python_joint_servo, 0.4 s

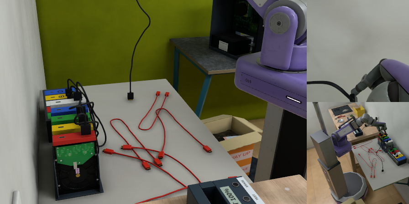R joints 77 127 45 26 -78 -80, 252 -540 567, -3 -67 -74, 100 -7 3, 0, tips 7 33 121, 21 63 123, 7 33 70, -8 29 65, -16 31 56. Torso joints 705. Base. Camera 911 569 604, -52 -74 -43, -82 57 2
arm.servo_j([1.340, 2.219, 0.045, 0.455, -1.357, -1.403])
arm.gripper.move(0.000)
arm.move_thumb(0.007, 0.033, 0.121)
arm.move_index(0.021, 0.063, 0.123)
arm.move_middle(0.007, 0.033, 0.070)
arm.move_ring(-0.008, 0.029, 0.065)
arm.move_little(-0.016, 0.031, 0.056)
torso.move(0.705)
base.move(0.000, 0.000, 0.000)

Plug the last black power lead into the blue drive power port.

arm.servo_j([1.235, 2.157, 0.020, 0.415, -1.408, -1.198])
arm.move_thumb(0.021, 0.056, 0.112)
arm.move_index(0.020, 0.039, 0.114)
arm.move_ring(-0.008, 0.029, 0.064)
arm.move_little(-0.017, 0.031, 0.058)
